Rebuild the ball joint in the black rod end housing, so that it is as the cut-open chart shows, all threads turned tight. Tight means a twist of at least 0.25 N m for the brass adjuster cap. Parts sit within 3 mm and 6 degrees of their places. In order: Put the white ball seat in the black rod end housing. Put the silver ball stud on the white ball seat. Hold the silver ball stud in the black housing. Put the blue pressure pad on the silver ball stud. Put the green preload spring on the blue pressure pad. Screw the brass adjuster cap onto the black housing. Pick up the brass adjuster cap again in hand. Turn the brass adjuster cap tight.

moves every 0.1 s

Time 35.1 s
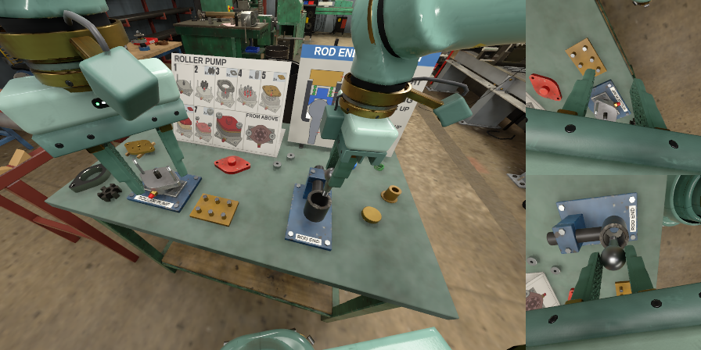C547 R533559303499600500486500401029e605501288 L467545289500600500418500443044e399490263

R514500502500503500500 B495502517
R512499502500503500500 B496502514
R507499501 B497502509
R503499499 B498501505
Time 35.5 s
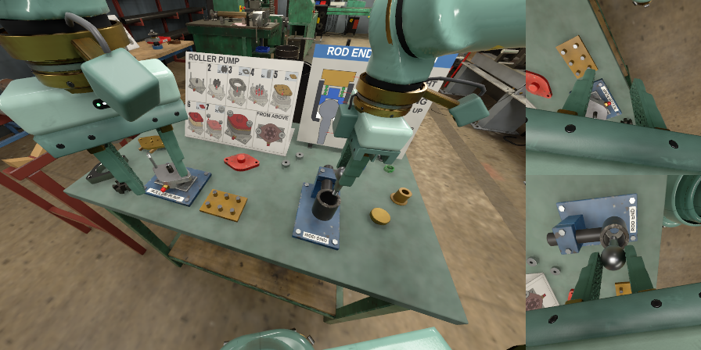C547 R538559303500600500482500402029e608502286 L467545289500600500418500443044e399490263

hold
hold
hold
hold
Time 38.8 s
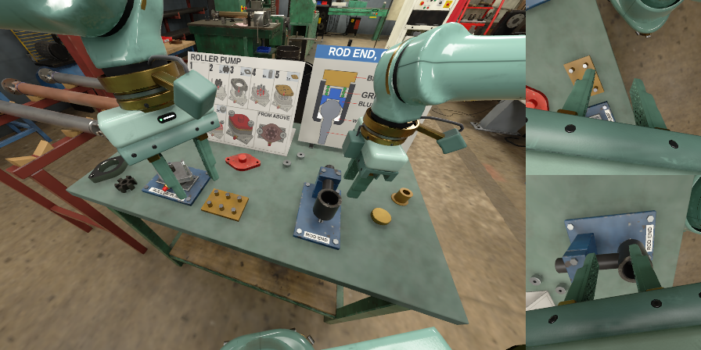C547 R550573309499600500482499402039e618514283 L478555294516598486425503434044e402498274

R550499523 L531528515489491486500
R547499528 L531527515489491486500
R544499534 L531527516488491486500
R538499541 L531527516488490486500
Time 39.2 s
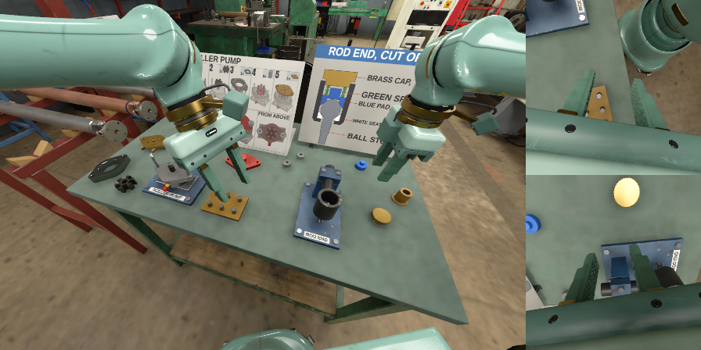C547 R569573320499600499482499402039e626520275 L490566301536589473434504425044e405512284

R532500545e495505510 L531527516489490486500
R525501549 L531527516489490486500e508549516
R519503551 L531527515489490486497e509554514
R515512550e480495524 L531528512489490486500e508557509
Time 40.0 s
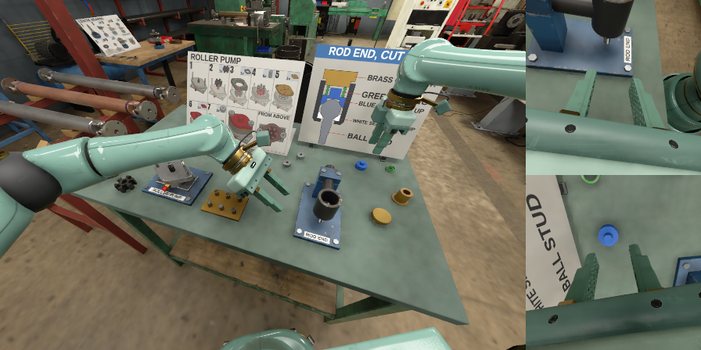C547 R585587355500600498482498402039e614521290 L516589309574559469461500408041e412550291

R501534505e494503507 L521524496496488490500
R500519501e497501503 L513514497498492494500
R499506500
hold
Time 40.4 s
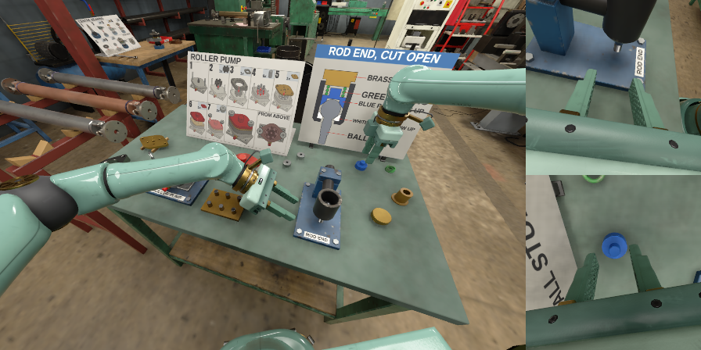C547 R586596356500600500482499402039e613522292 L522596308582551475471500404041e412559289

L500500499
R500501500 L502500499
R499506499 L511502496
R497511499 L521505494
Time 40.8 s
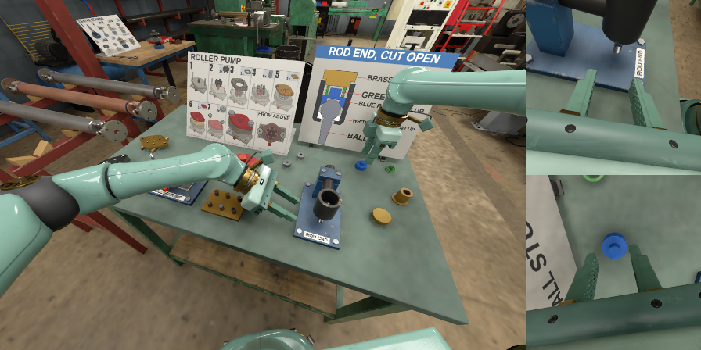C547 R585597356500600500482500402039e613522292 L523596308583551475472500404041e413559289

R497514499e496500504 L527507493
R499513500e495498504 L526506493
R500507500 L521504494
L516501495
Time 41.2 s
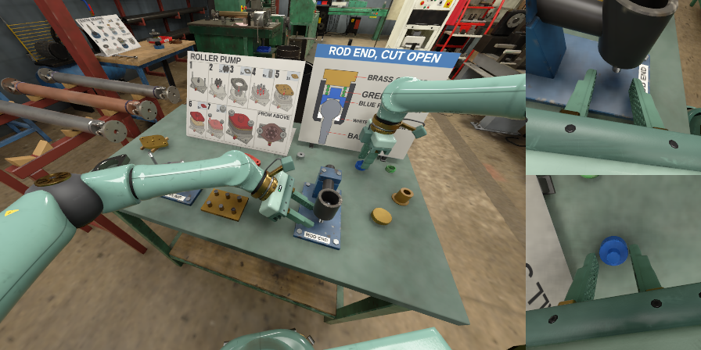C547 R585602356500600500482500402039e611522293 L534599305582551475471499404041e422560291

L513501495
L511500496
L507500497
hold
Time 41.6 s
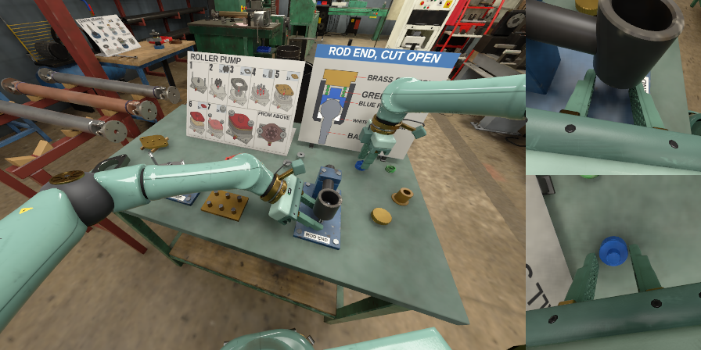C547 R585602356500600500482500402039e611522293 L538599304582551475472499404041e425560292

R500499499
L500499500500500499467
hold
hold
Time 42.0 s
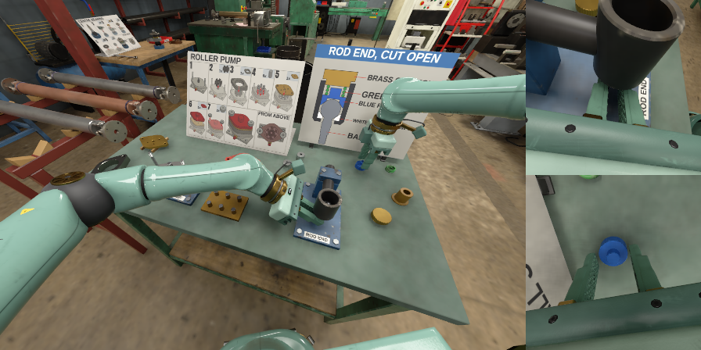C547 R585602356500600500482500402039e611522293 L538599304583550475472500404013e425561292

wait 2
L499500500
L498500500
hold
L499500500500500500523
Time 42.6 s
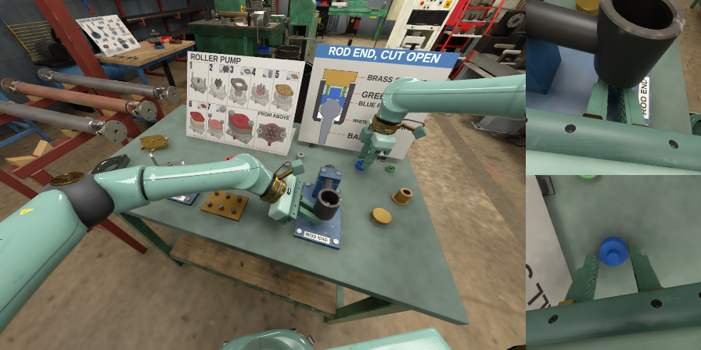C547 R585602356500600500482500402039e611522293 L538599304583550475472500404013e425561292

hold
hold
hold
L498499499500500500504
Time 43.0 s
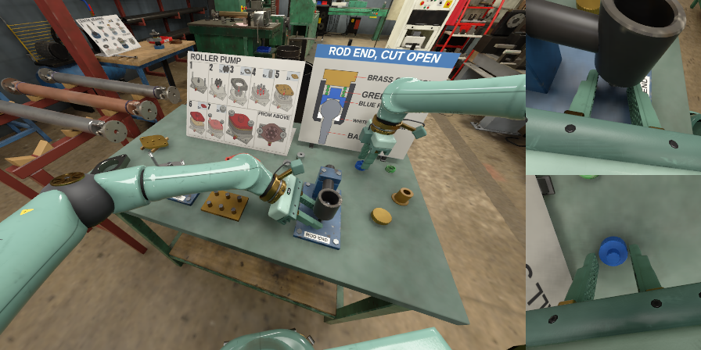C547 R585602356500600500482500402039e611522293 L538599304583550475472500404040e425561292

L490498501
L481497505
L474495507
L472493507
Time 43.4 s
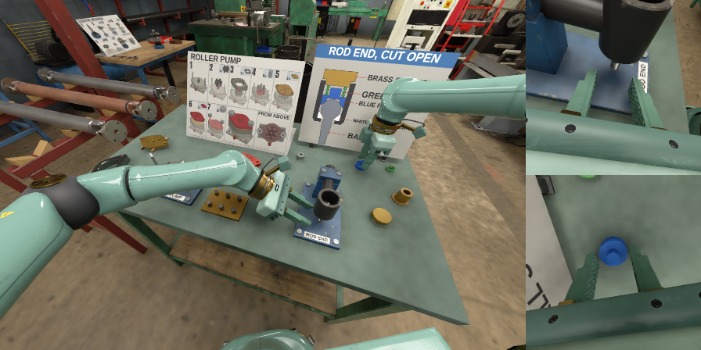C547 R585602356500600500482500402039e611522293 L530598306583550475472500404040e419561291

L474492507
L478492506500500500503
L487495503
hold
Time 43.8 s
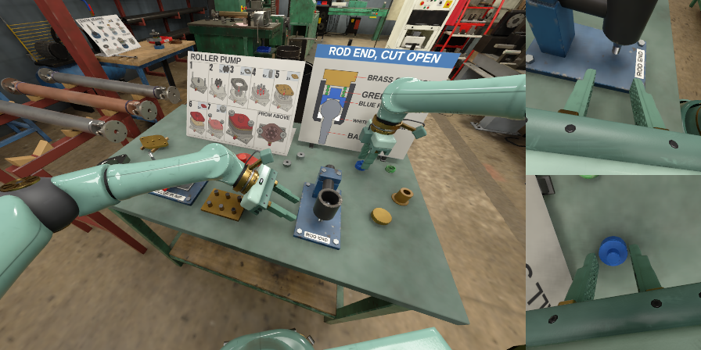C547 R585602356500600500482500402039e611522293 L522595308583550476472500404043e412559289

hold
hold
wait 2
R500500499500500500461
hold
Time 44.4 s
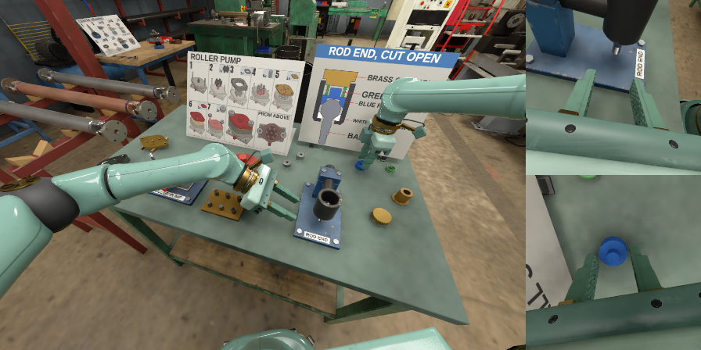C547 R585602356500600500482500402039e611522293 L522596308583550476472500404043e412559289

hold
R500499500
hold
hold
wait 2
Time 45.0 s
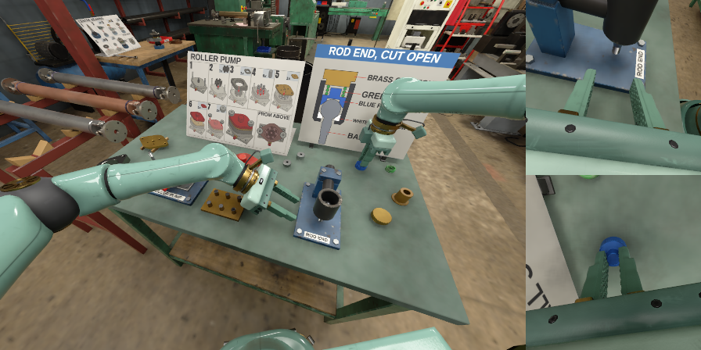C547 R585602356500600500482500402015e611522293 L522596308583550476472500404043e412559289

R493488497 L496488504
R485476493 L492479509501501501500
R474466489 L489479512503502505500
R466464485 L488486512505503510500
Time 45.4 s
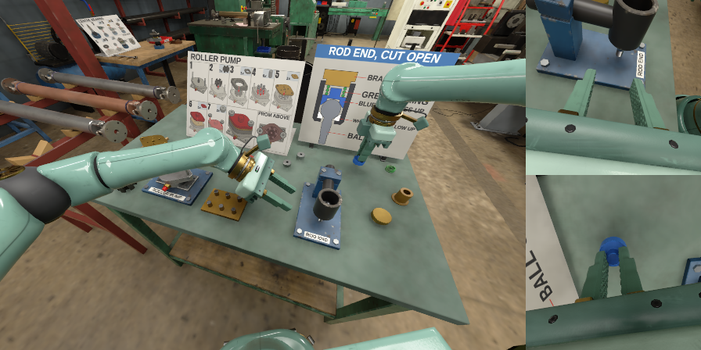C547 R577592353500600500482500402015e611517292 L519589312580555475470501405043e412554290

R462464484 L487489513506504514500
R461464483 L485490514507505516500
R461465481 L484489516508506517500
R461466478e487478498 L483487517509506517500
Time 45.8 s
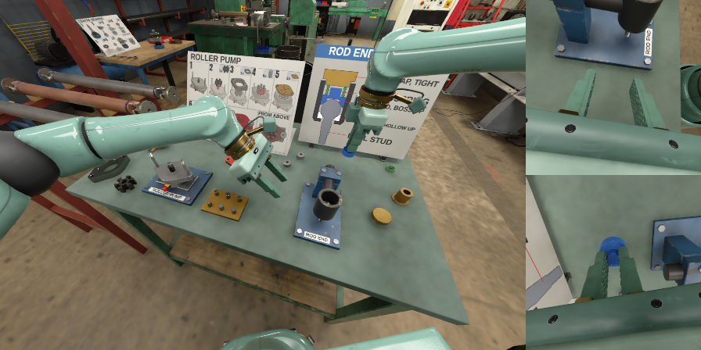C547 R561578346500600500482500402015e606507291 L513585319564573477462503407043e415541293

R462469473e492483496 L481485520509505518500
R464472468e495488496 L480485521509505518500
R467478462 L480484521508505518500
R471483456 L479484522508506517500
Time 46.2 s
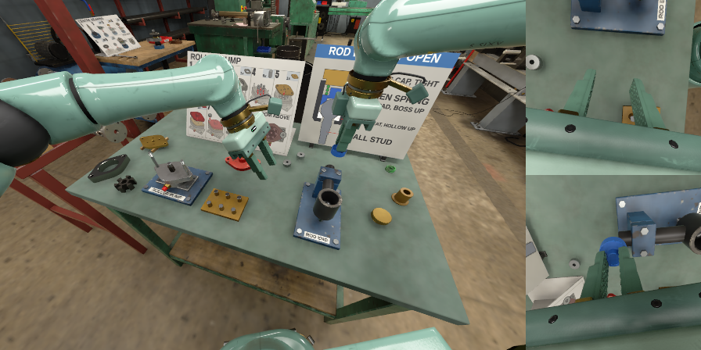C547 R547567333500600500482500402015e603500289 L504579328542589482454504411043e422528294

R476490451 L479482522509506517500
R481496448 L479483521509505518500
R484500447e503489488 L480483522509505518500
R486503449e501492491 L479483523508505518500
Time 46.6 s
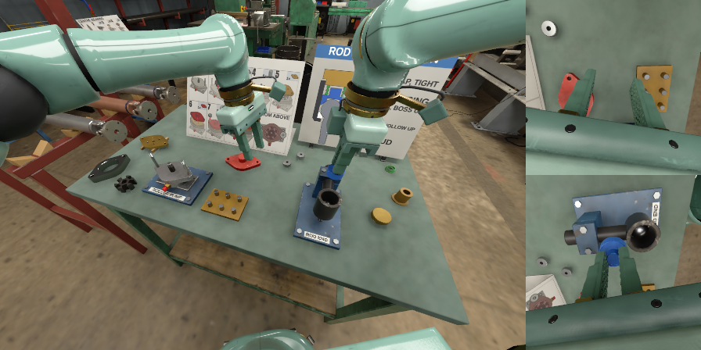C547 R539566312500600501482501402015e603493283 L496572337518598492447503415043e430518294

R489510463 L479482522508506517500
R493515478 L481484520508505515500
R497511490 L489490513505503510500
R499504497
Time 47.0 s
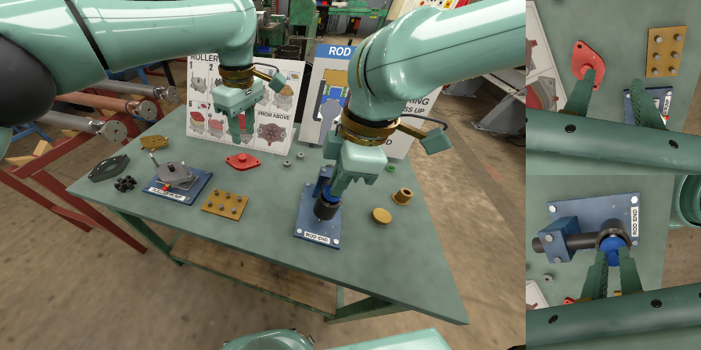C547 R537570303500600500482500402015e602492283 L490566344500600499442500419043e438513292

L500499500
hold
R500500499
R500506500 L500500499
R500512500
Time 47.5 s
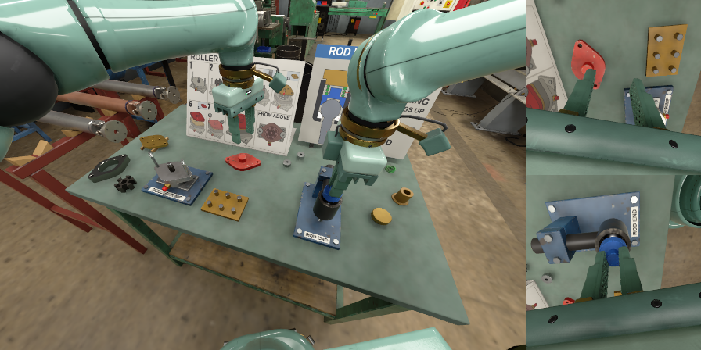C547 R537571304500600500482500402015e602493283 L490566344500600500442500419043e438512293

R499512500
R500509500501500500500
R499508499
R499507499
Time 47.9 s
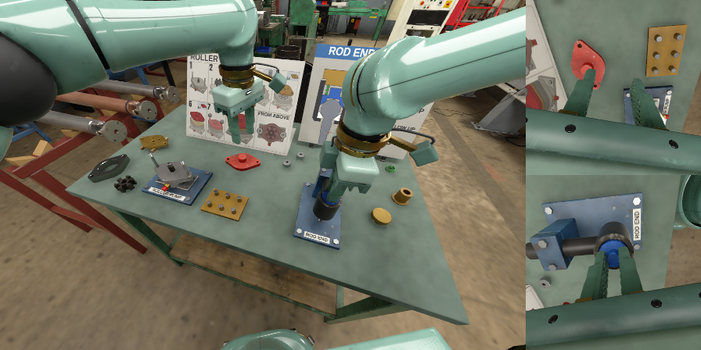C547 R537576304500600500482500402015e602494285 L489566344500600500442500419043e438512293

hold
hold
hold
R499500500500500500510
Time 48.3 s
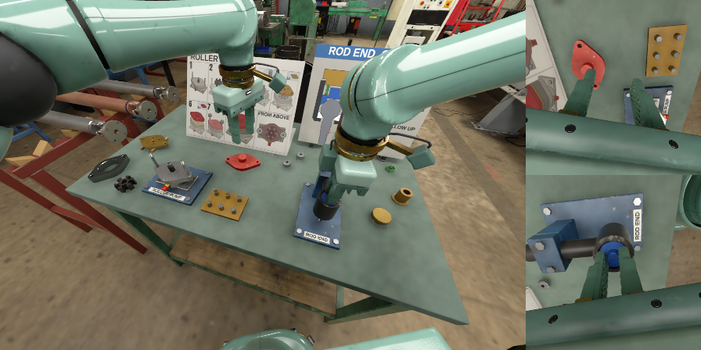C547 R537577304500600500482500402015e601495286 L489566344500600500442500419043e438512293

hold
hold
R500499499
hold
hold
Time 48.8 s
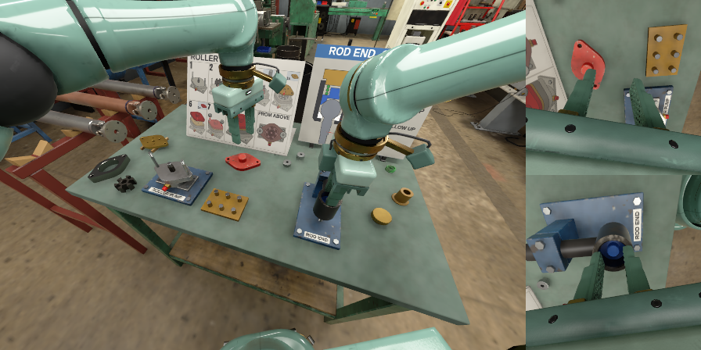C547 R537577304500600500482500402025e601495286 L490566344500600500442500419043e438512293

R509494505
R519489512500499500503e520507490
R532489520500497500500e528515487
R540494526500494500505e530521487
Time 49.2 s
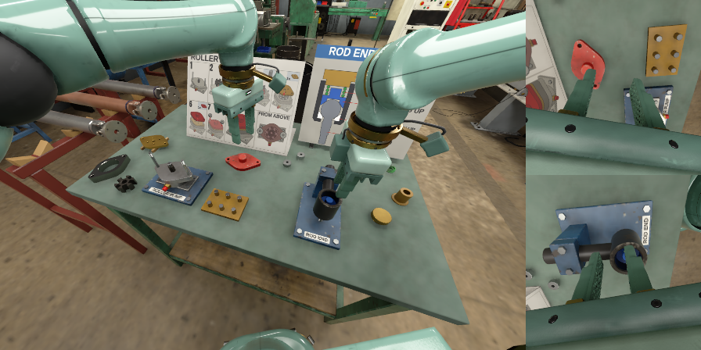C547 R544574308500600500483500401028e608498282 L490566344500600500442500419043e438513293

R544497530500492500500e529522486
R545498530500492499504e524521488
R545498530500492499500e521520489
R545499530500492499503e517519491
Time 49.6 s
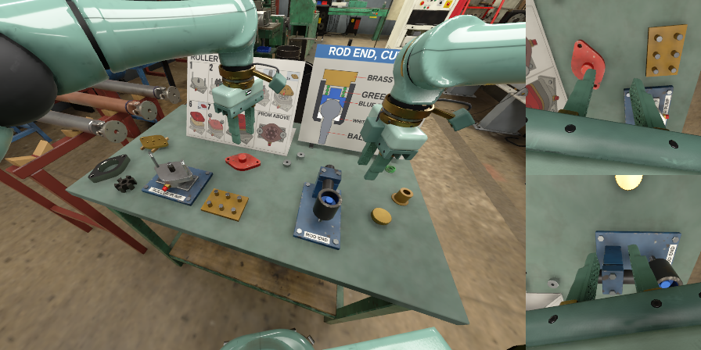C547 R562573321499600500495500400037e619507277 L490567344500600500442500419043e438513293

R546500530501493499500
R545500530501493499503
R545501530501493499500
R545503530500493499505
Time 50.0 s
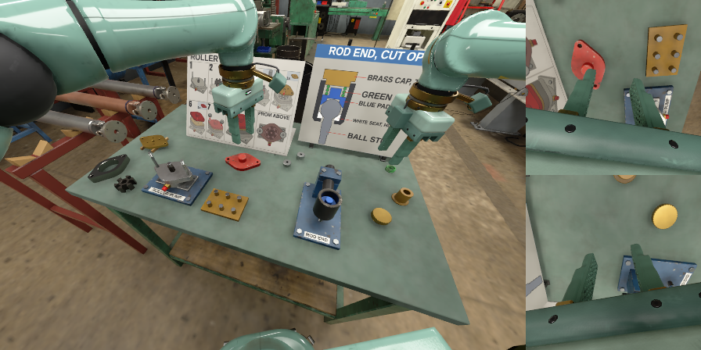C547 R581573333499600500505500400043e624513275 L489566344500600500442500419043e438512293

R545507530500492499500
R543511529501492499500
R541518527501492499500e499515510
R537526525501493499500
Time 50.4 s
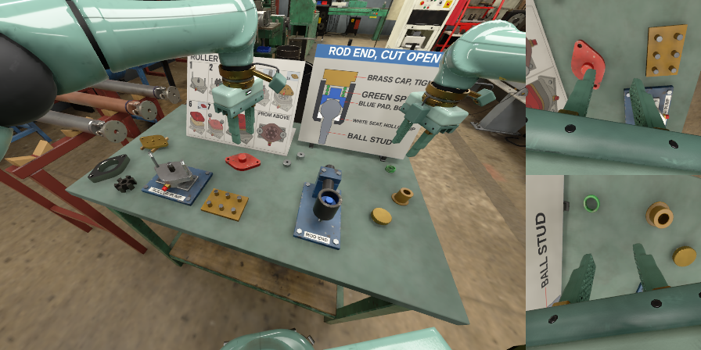C547 R599578345499600499516499401048e624518277 L489566344500600500442500419043e438513293

R530537520501494499500
R521543515501495499503
R511540509501496499500
R504532504501497500500
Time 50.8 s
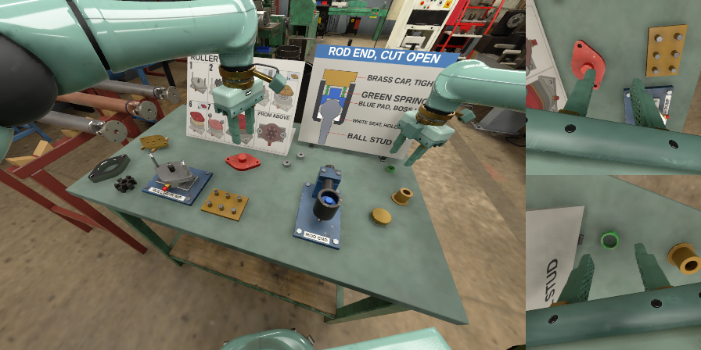C547 R608594351500600499523499403051e622524282 L489567344500600500442500419043e438513293

R500518501e499502503
R500506500
hold
hold
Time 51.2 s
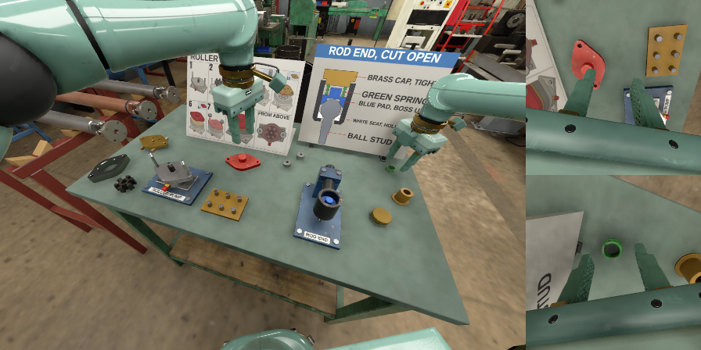C547 R608599352500600500525500403051e622525283 L490566344500600500442500419043e438512293

hold
hold
R498506500
R497511501
R498514501
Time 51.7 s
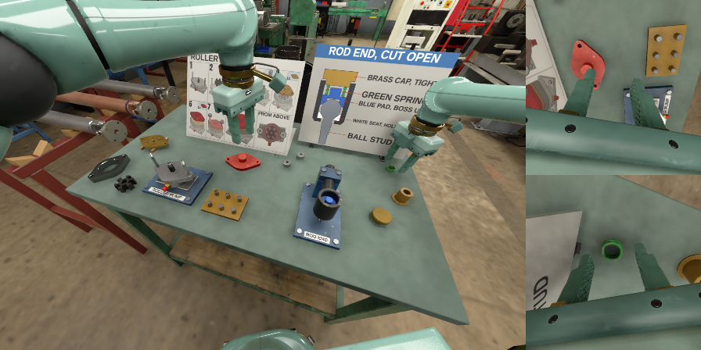C547 R608601352500600499525500403051e621526284 L490566344500600500442500419043e438512293

R499511500
R500507499
hold
hold
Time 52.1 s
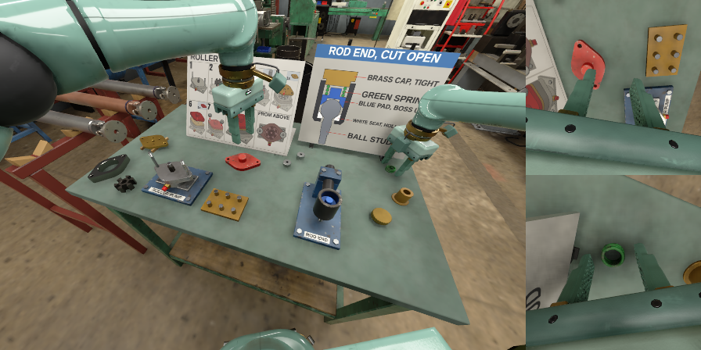C547 R608605352500600500525500403051e621527284 L489566344500600500442500419043e438512293

hold
R500499500501500500464
hold
hold
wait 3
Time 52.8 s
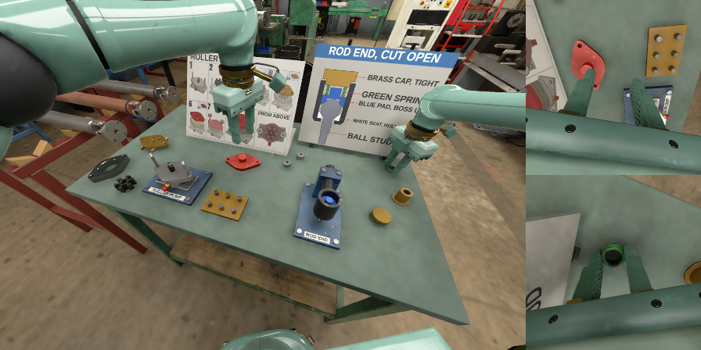C547 R608604352500600500525500403027e621527284 L489566344500600500442500419043e438512293

R492488497
R483477495
R471469493
R461467491
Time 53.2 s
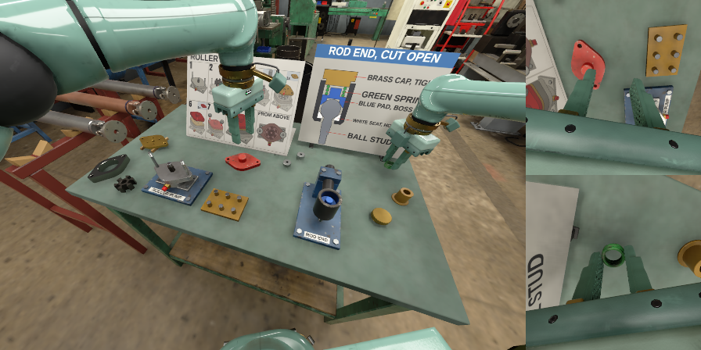C547 R601597351500600501525501403027e621523283 L489566344500600500442500419043e438512293

R456467490
R456467489
R455468488
R455468486
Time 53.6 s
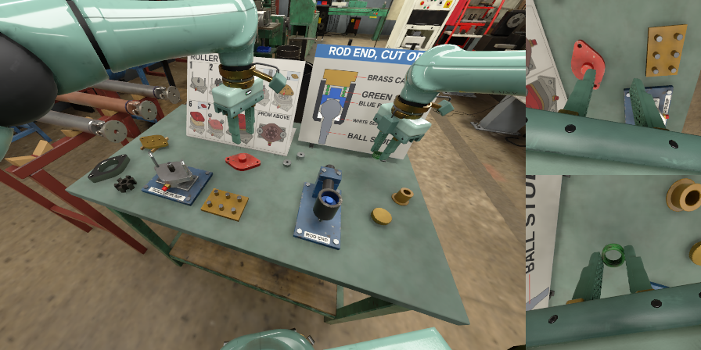C547 R583583347500600501525501403027e617514283 L489566344500600500442500419043e438512293

R455470483
R455473479
R456477473
R457481468
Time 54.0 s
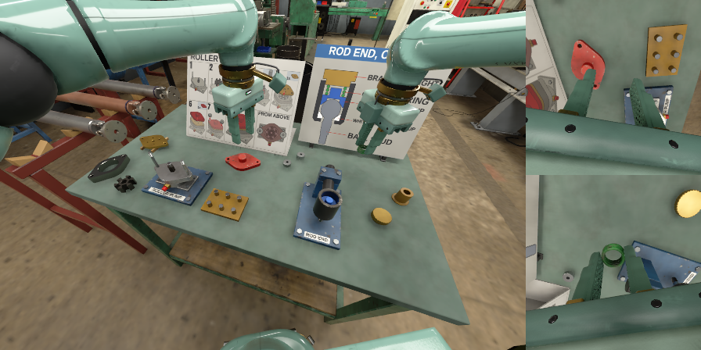C547 R565572338500600501525501403027e611504284 L490566344500600500442500419043e438512293

R460486464
R462490460e490484497
R465495456e492486496
R467499453e491486496
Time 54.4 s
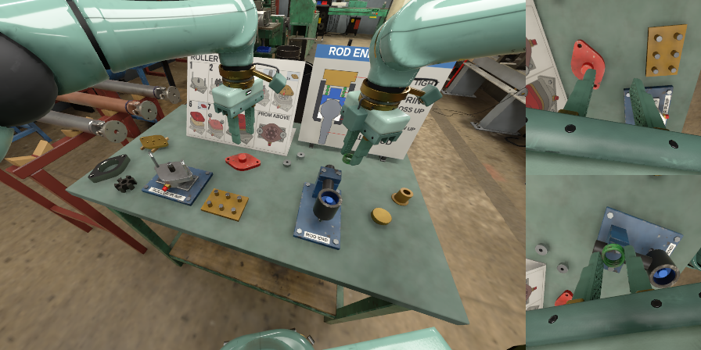C547 R549568323500600501524501403027e607496282 L489567344500600500442500419043e438513293

R468501452e489487498
R471503455e490495504
R478509467e492501508
R487515481
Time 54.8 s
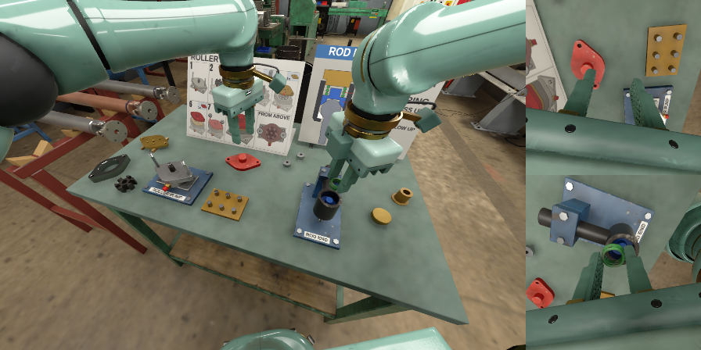C547 R538570306501600501525501403027e603493283 L490567344500600500442500419043e438513293

R494512492
hold
hold
hold
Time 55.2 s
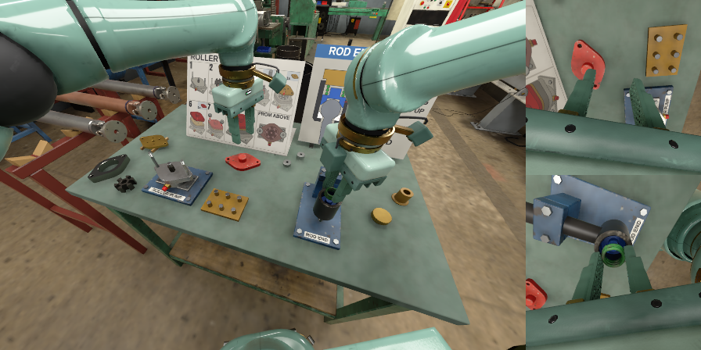C547 R537573304500600500525500403027e602494284 L490566344500600500442500419043e438512293

R500503500
R500507500
R500508499
R500508499
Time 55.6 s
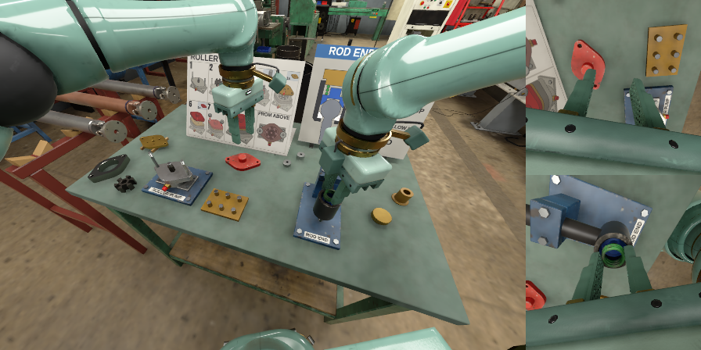C547 R537575304500600500525500403027e602495285 L490566344500600500442500419043e438512293

hold
hold
hold
R500499499500500500510
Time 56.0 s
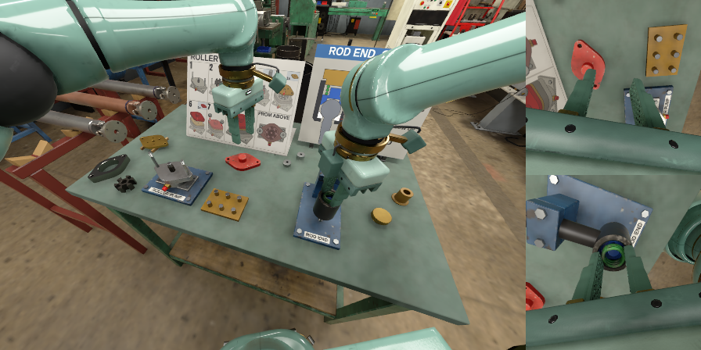C547 R537577304500600500525500403027e602495286 L489566344500600500442500419043e438512293

hold
hold
R500500500
hold
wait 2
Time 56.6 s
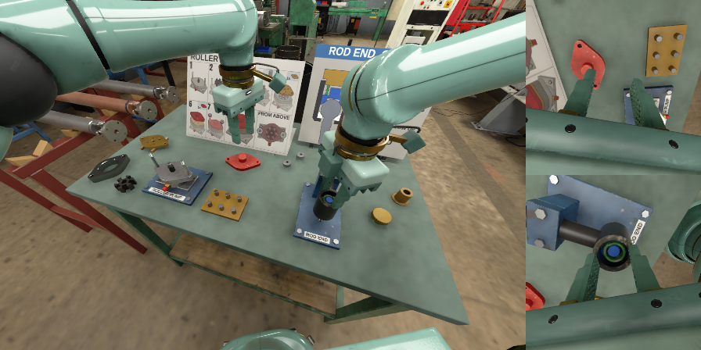C547 R537577304500600500525500403037e602495286 L490566344500600500442500419043e438512293

R508493500500499500500
R517488500500497500504
R522489500500492500500
R523495501500487499505
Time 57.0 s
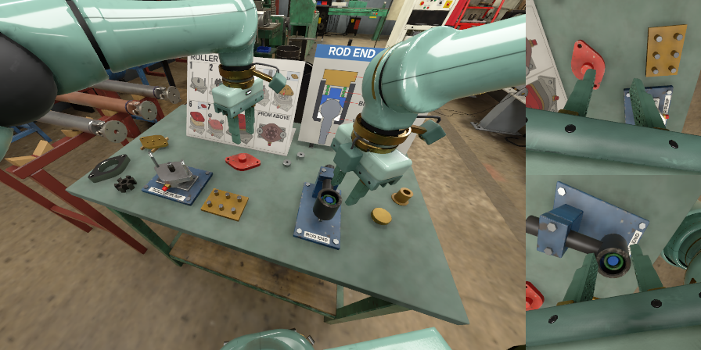C547 R543573304499600500532500405046e608496281 L489566344500600500442500419043e438513293

R525498502500484499500
R527498502500483499505e527521487
R531498501500482500500
R534500501500482500504
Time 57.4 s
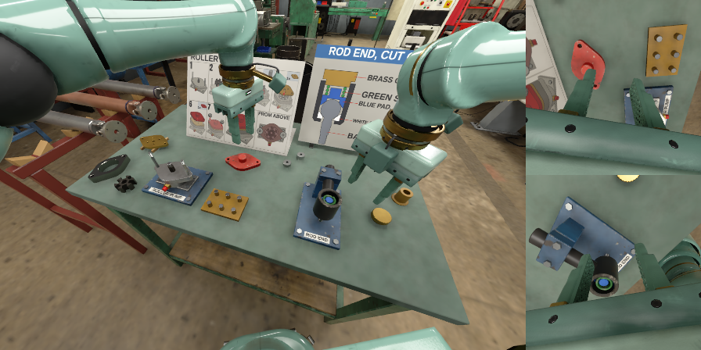C547 R555573305499600500555500416055e619505276 L489567344500600500442500419043e438513293

R535502502500482499500
R533504502500481499505
R530507502500481499500
R528511502500482499503
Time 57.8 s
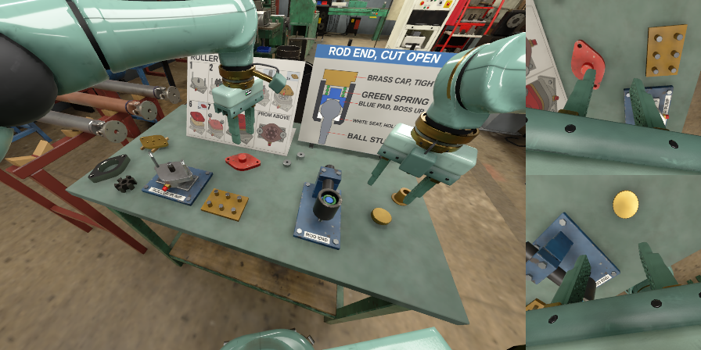C547 R568575306499600500575501434063e629516267 L489567344500600500442500419043e438513293

R525516501500483499500
R522522501501484499500
R518532501501484499500
R515541501500484499503
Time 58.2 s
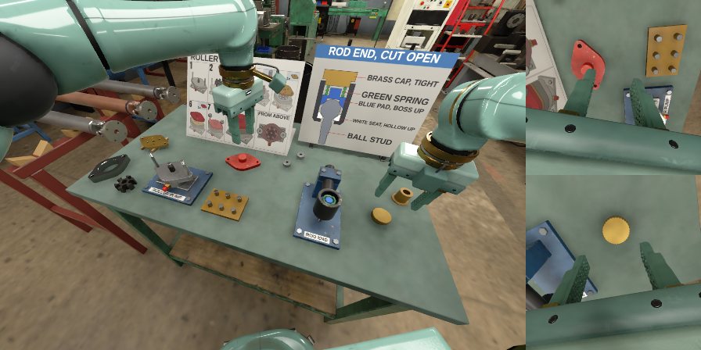C547 R577586306500600500589500454066e634527262 L489566344500600500442500419043e438513293

R509540500500487499500
R503532500500490500500
R500517500501495500500
R500506500
